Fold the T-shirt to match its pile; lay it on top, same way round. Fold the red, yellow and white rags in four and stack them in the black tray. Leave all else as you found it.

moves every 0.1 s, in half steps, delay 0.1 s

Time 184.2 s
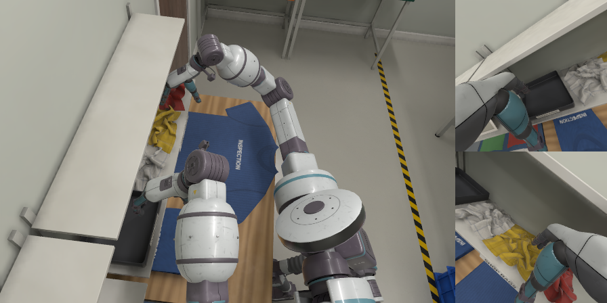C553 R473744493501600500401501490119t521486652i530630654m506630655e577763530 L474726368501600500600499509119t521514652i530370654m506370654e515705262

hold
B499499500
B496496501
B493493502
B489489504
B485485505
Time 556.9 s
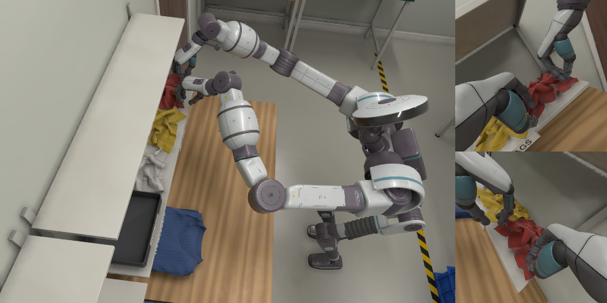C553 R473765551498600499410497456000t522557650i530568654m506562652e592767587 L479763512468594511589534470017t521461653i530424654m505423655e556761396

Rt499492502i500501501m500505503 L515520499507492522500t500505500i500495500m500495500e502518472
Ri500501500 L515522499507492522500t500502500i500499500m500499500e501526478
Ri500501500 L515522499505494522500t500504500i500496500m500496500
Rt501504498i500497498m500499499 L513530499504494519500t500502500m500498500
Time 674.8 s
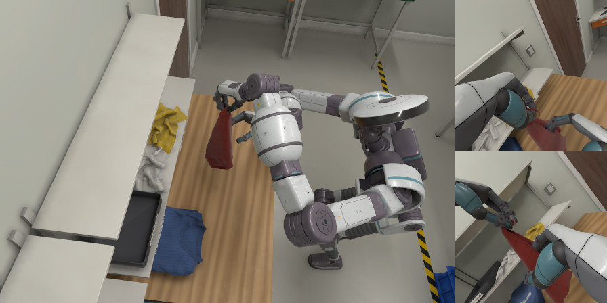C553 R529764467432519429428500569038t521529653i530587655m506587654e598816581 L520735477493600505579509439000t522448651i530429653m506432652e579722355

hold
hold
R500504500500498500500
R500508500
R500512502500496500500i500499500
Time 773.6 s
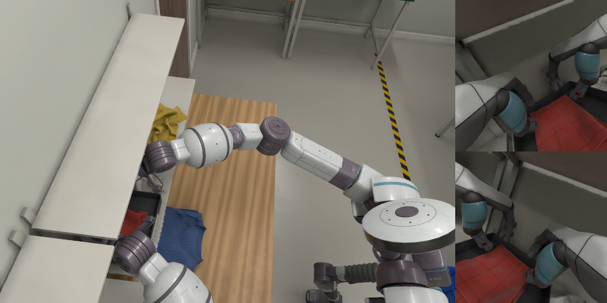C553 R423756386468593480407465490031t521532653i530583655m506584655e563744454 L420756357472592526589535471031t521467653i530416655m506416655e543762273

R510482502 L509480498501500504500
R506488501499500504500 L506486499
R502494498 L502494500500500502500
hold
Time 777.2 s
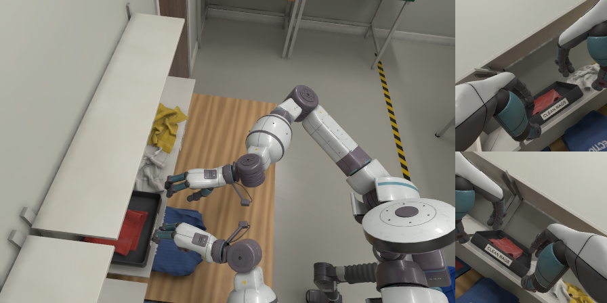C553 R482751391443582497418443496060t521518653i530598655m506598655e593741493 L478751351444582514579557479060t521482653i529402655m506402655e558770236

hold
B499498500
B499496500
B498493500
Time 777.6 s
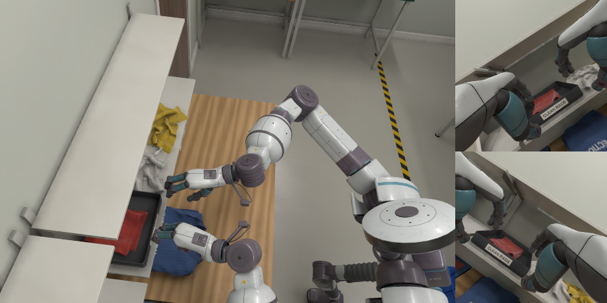C553 R482751391443582497418443495060t521518653i530598655m506598655e593741494 L478751351445582514579557479060t521482653i529402655m506402655e558770236

B497490500
B496487500
B496485500
B495482500
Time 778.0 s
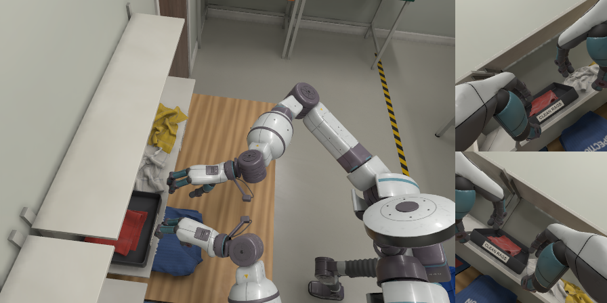C553 R484751396443582497418443495060t521518653i530598655m506598655e595741499 L481751356445582514579557479060t521482653i529402655m506402655e561770242

B494479500
B493477500
B493475500
B492473500
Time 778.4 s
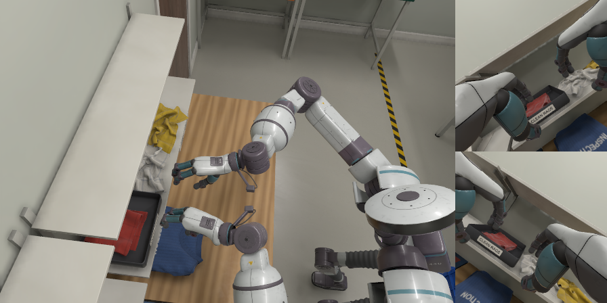C553 R488751406443582497418443495060t521518653i530598655m506598655e599741509 L484751366445582514579557479060t521482653i529402655m506402655e564770251

B491471501
B491469501
B491467500
B490465500
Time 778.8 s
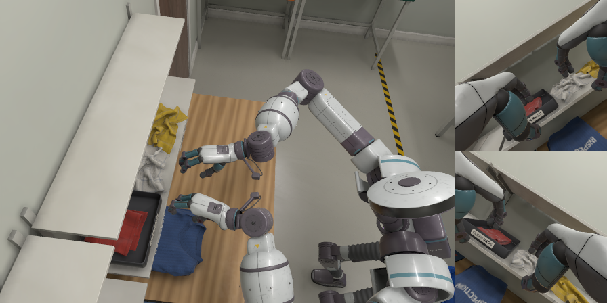C553 R493751418443582497418443495060t521518653i530598655m506599655e604741521 L489751378445582514579557479060t521482653i529402655m506402655e570770264

B489464500
B489463500
B489462500
B489461501
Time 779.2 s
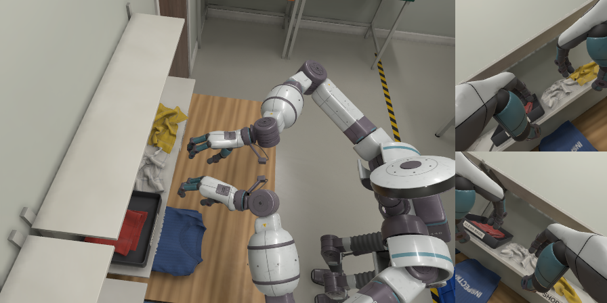C553 R499751434443582497418443495060t521518653i530598655m506598655e610741537 L496751394445582514579557479060t521482653i529402655m506402655e576770279

B489460501
B489460500
B488460500
B488460500
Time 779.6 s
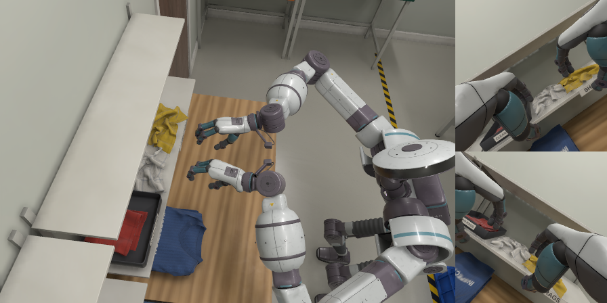C553 R506751451443582496418443495060t521518653i530598655m506599655e616741554 L502751411445582514579557479060t521482653i529402655m506402655e582770296

B488460500
B489461500
B489462500
B489463501
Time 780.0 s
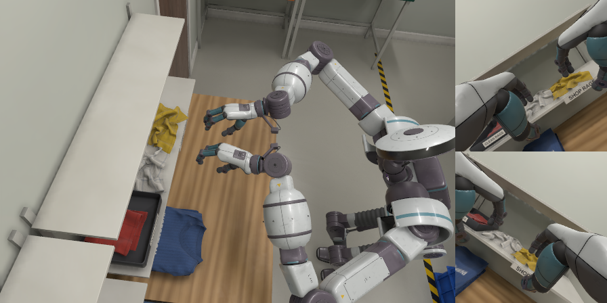C553 R512751467443582496418443495060t521518653i530598655m506598655e623741570 L509751427445582514579557479060t521482653i529402655m506402655e589770312

B489463501
B490464500
B490466500
B491468500
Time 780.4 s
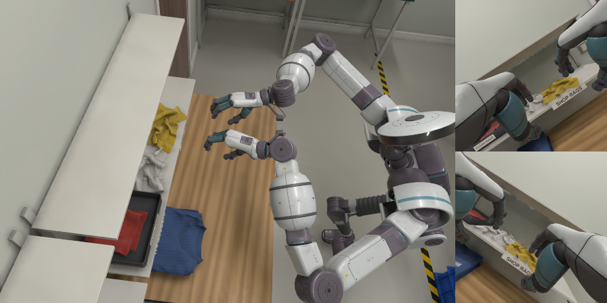C553 R518751480443582496418443495060t521518653i530598655m506598655e627741582 L514751440445582514579557480060t521482653i529402655m506402655e594770324

B491470500
B492472500
B492474500
B493476500
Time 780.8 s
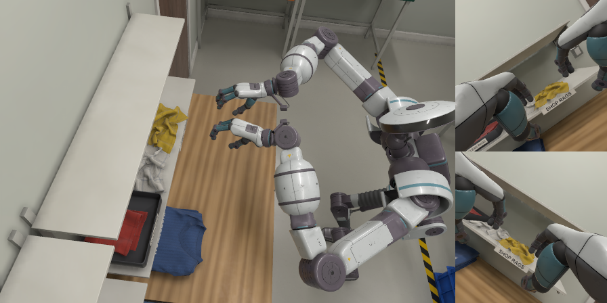C553 R523751494443582496418443495060t521518653i530598655m506599655e633741597 L519751454445582514579557480060t521482653i529402655m506402655e600770339

B494478500
B495480501
B495483501
B496486500
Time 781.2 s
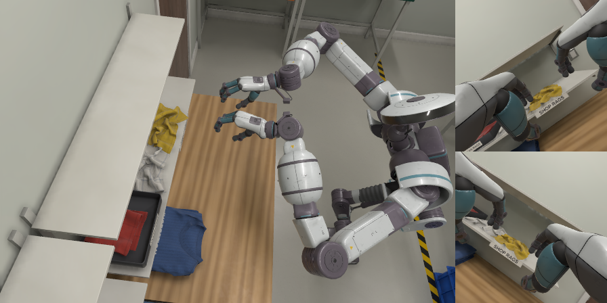C553 R526751502443582496418443495060t521518653i530598655m506598655e636741605 L522751462445582514580557480060t521482653i529402655m506402655e603770348

B497489499
B498492500
B498495500
hold
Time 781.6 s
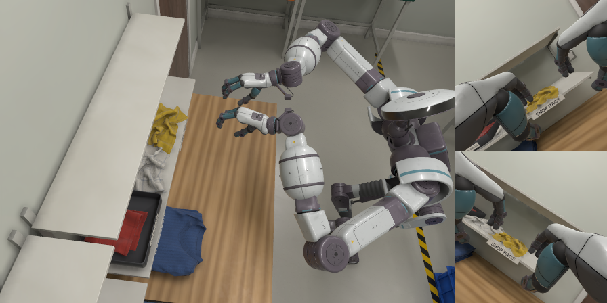C553 R527751506443582496418443495060t521518653i530598655m506599655e638741609 L524751466445582514580557480060t521482653i529402655m506402655e604770351

hold
hold
hold
hold
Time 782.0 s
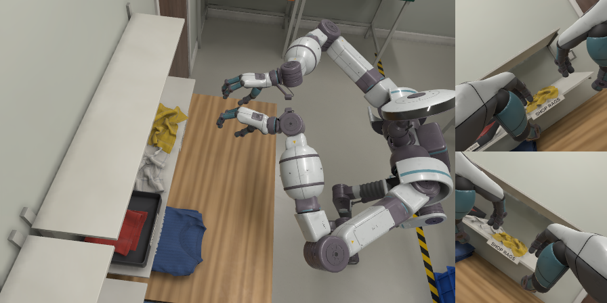C553 R527751506443582496418443495060t521518653i530598655m506599655e638741609 L524751466445582514580557480060t521482653i529402655m506402655e604770351

hold
hold
hold
R488504497 L487504495
R475510494 L474510490t501501500m500499500
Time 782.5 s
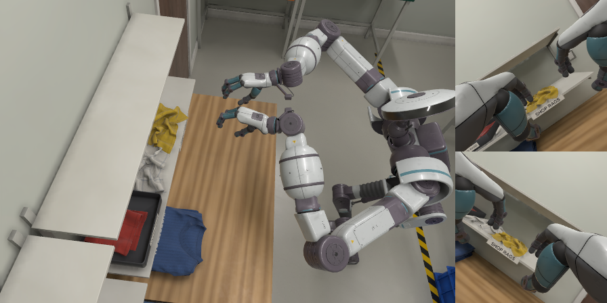C553 R527751506443582496418443495060t521518653i530598655m506598655e637741609 L524751466445582514579557480060t521482653i529402655m506402655e604770351

R459518489 L457518482
R446522486m500499500 L444524477t500501500
R438526484e465510472 L434526473t500502500i500499500m500499500e503514495
R434526483e464506467 L428526472i500498500m500499500e503512495
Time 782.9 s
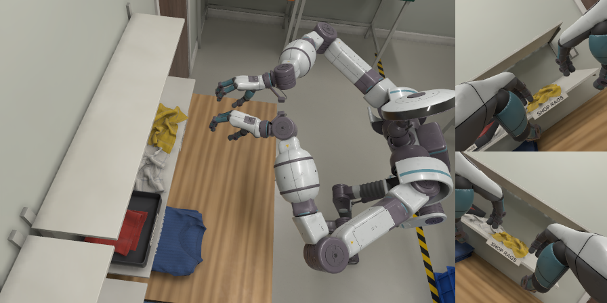C553 R520754504443582496418443495060t521518653i530598655m506598655e633743605 L516755463445582514580557479061t522483653i529402655m506401655e605772351

R436524484e465510465 L430526472t500502500m500498500e503514497
R438524486t500501500i500499500e466512468 L434526475502502502500e500516502
R441524489e470514471 L438526482i500498500e500516502
R445524490e470514469 L441524487t500501500m500499500
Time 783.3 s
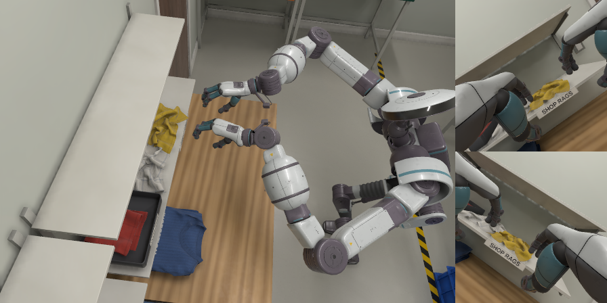C553 R504761500444582496418443495059t521518653i530598655m506598655e624745596 L499761456445582514579557479065t521485653i529400655m506399655e605775351

R452522495e475514474 L446522492t500502500m500499500
R455518498e480514479 L452520495m500499500
R459514499e482508480 L457516501m500499500
R463518500 L460520503
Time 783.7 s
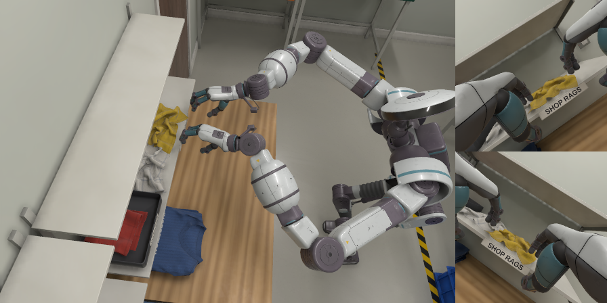C553 R493765499443582496418443495059t521518653i530597655m506598655e619748591 L488766454445582515579557479067t521486653i529398655m506398655e603777355

R467514501 L462516506
R469516501 L462518506
R469514501 L464514504
R473514500 L470514504
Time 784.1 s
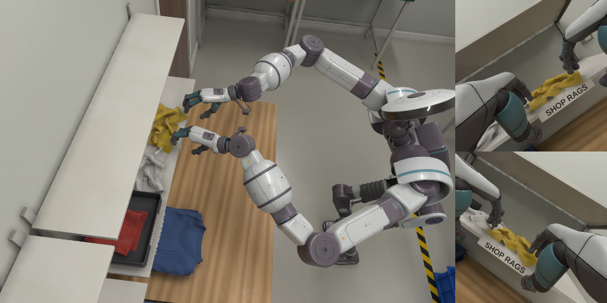C553 R487768499443582496418443495059t521518653i530597655m506598655e617749588 L480769455445582515579557479068t521486653i529398655m506398655e601778358

R478510499 L476510505
R484506500 L481508504
R489504502 L485506503
R493504503 L491504502
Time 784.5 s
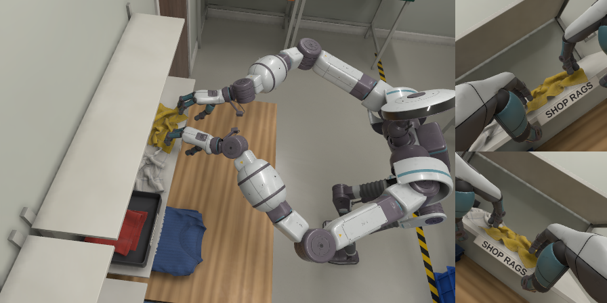C553 R482771499443582496418443495059t521518653i530597655m506598655e615751586 L474772456445582515579557479068t521486653i529398655m506398655e599779362

hold
hold
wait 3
L498502498
hold
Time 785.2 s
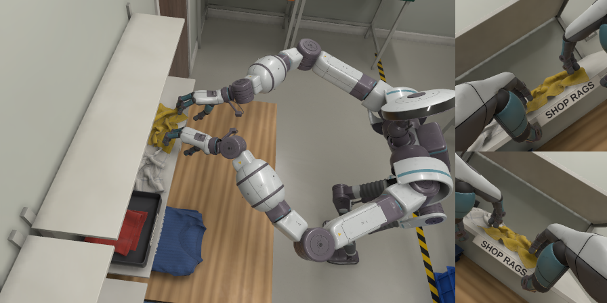C553 R481771499443582496418443495059t521518653i530597655m506598655e614752585 L473772456444582515579558479068t521486653i529398655m506398655e599780362

hold
hold
R498504500e497494495 L498502502
R496508501 L495506503
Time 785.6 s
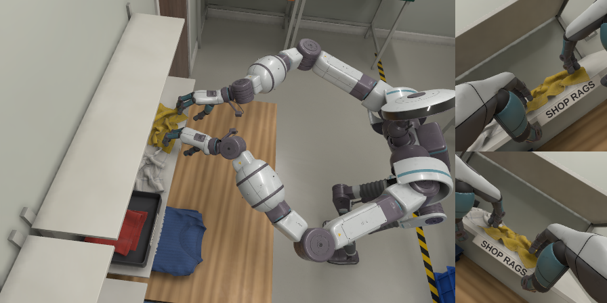C553 R481772499443582496418443495059t521518653i530597655m506598655e614752585 L473773456444582515579558479068t521486653i529398655m506398655e599780362

R492512500 L491512502
R491518502 L489516504
R492518500 L489516504
R494516501 L493514503
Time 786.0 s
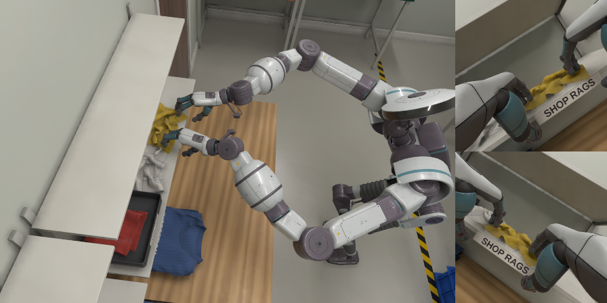C553 R479775499443582496418443495059t521518653i530597655m506598655e614753585 L471776457445582515579557479068t521486653i529398655m506398655e598781364

R498512500 L498512500
R498508500 L498508500
R500506500 L498506500e498498500
R500506500 Le498494498
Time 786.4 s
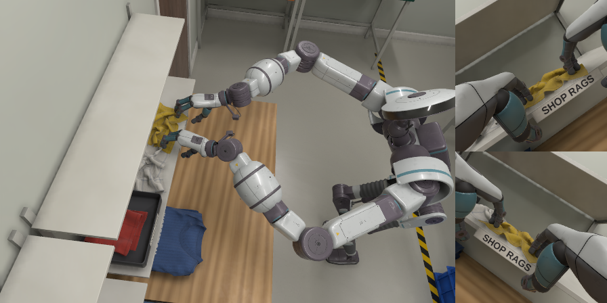C553 R479777499443582496418443495059t521518653i530597655m506598655e614754585 L470778457444582515579558479068t521486653i529398655m506398655e598782364

L500502500
hold
hold
hold
R500502500 L500502500
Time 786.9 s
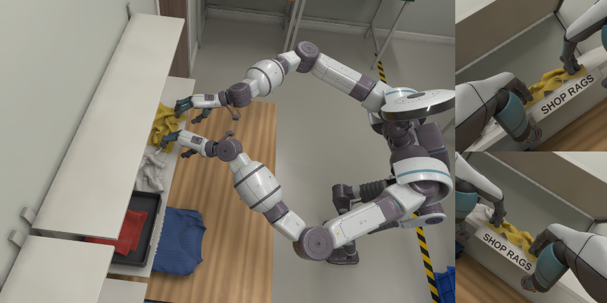C553 R479777499443582496418443495059t521518653i530597655m506598655e613755585 L470778457444582515579558479068t521486653i529398655m506398655e598782364

R500504500e498494498 L500504500
hold
hold
Rm500499499
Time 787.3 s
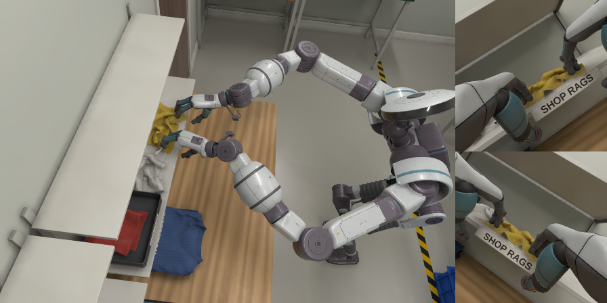C553 R479778499443582496418443495059t521518653i530597655m506598654e614754585 L470778457444582515579558479068t521486653i529398655m506398654e598782364

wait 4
R498502500 L500504500
R498504500m501500500
R500504500 L500504500
hold
hold
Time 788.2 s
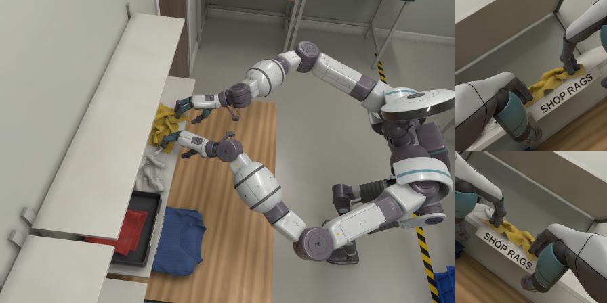C553 R479778499443582496418443495059t521518653i530597655m506598654e614755585 L471779457444582515579558479069t521486653i529398655m506397654e598782363

R498506500m500498501 L498506500
Li501500500m500502500
R498506500
hold
Rm499497500
Lm500503500
Rt500502500i500498500m500496499 Lt500498500i500502500
R498506500t501503500m500498499 L500504500i499501500m500501500
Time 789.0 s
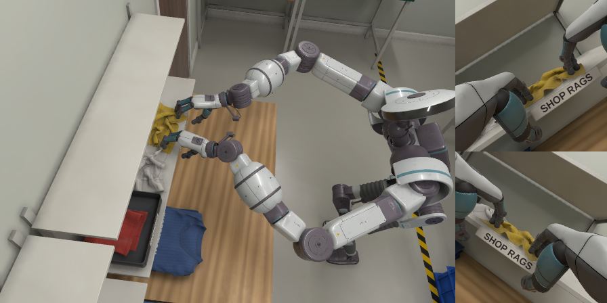C553 R479778499442582496419442495059t521518653i530597655m506598655e613755585 L471779457444581515579558479069t521486653i530398655m506396655e598782363

R500502500t501508499i500495499m500496499 L502504500t500493500i499504500m500502500
R506502499t500502500i500497500m500499500 L508502500t500498500i500503500m500503500
R511500498t500503500i500497500m500498500 L516500500t500496500i500505500m500505500
R515500499t500509499i500493499m500496499 L523500499i500505500m500505500
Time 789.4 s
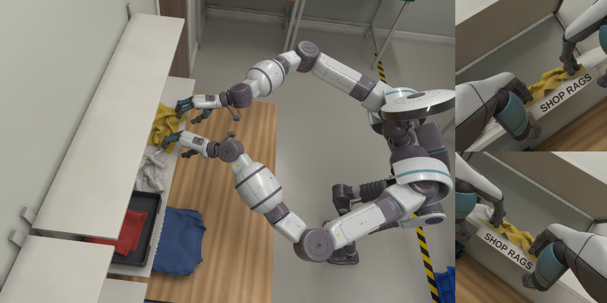C553 R480778499443582496418442495053t522523653i530595655m506598655e614755585 L473778457444581515579558479063t521482653i530400655m506398655e599783362

R515500499t500502500i500497500m500497500 L525500497t500496500i500505500m500505500
R517500498t500501500i500497500m500495500 L527502498i500505500m500505500
R517500498t500499501i500497501 L527502498t500497500i500505500m500505500
R515500497i500496500m500495500 L523502499t500497500i500505500m500505500
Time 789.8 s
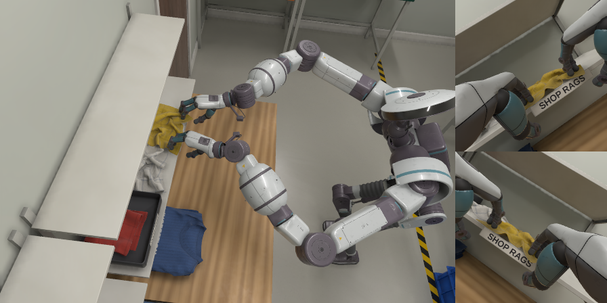C553 R484777498443582496418442495046t522527653i530592655m506594654e615755587 L478778456444581515579558479056t521479653i530404655m506401655e600783359

R511500496t500503500i500495500m500495500 L518502500t500497500i500506500m500506500
R507502497m500495500e502492500 L512502501t500497500m500506500e504492493
R502502500t500504500i500495500m500495500 L506502501t500497500i500506500m500506500
R498502500m500494500 Lt500497500m500506499
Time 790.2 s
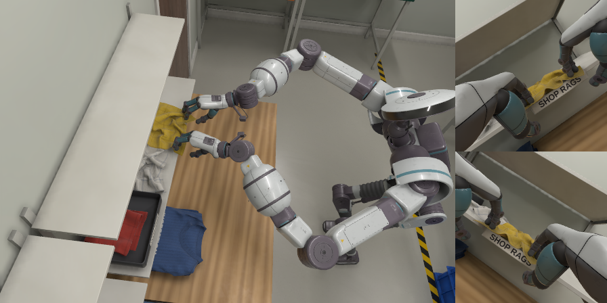C553 R486776498442582496418442495038t522530653i530587655m506590655e616754588 L482777456444581515579558479047t522475653i530409655m506407655e602783357

R496502501m500498500 L498504502t500496500i500505499m500506499
R494502501t500509498i500492498m500495498 L494502501m500506499
R494502501t500502500i500496500m500496499 L494502501t500496500i500506500m500506500
R494502501500502500500t500502500m500495500 L493502503t500496500m500505500
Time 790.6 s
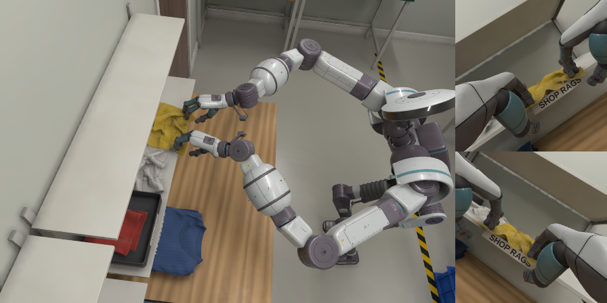C553 R485776498443582496418442495028t522536652i530582654m506586654e616754588 L481776456444581515579558479039t522471653i530414654m506411655e602783357

R494502501t500501501i500497501m500496501 Lt500496500i500505500m500505500
R494502501i500497500m500495500 L494504501t499496500m500506500
R494502501t500503500i500496500m500494500 L493504503t499496500i500505500m500506500
R494502501m500494500 L493502503t500496500m500506499
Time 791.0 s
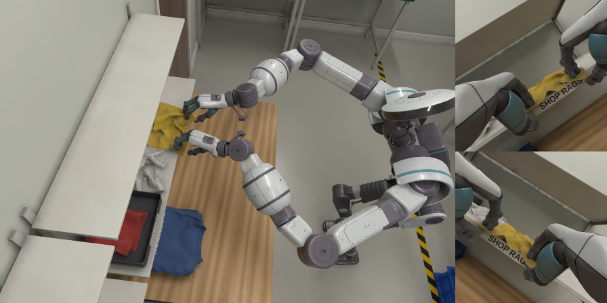C553 R485775498442582497419442495023t522537653i530579655m506582655e615754587 L481776456444581515579558479030t521466653i530418655m506415655e601782358

R494502501t500507498i500493498m500497499 L493504503t500498499i500502499m500503499
R492504500t501517495i500488496m500494497 L493504503t501490498i500508498m500506498
R492502500t502523492i499484494m501492496 L493502503t500498500i500505500m500504500
Rt502518494 L493502503t500499501m500505500
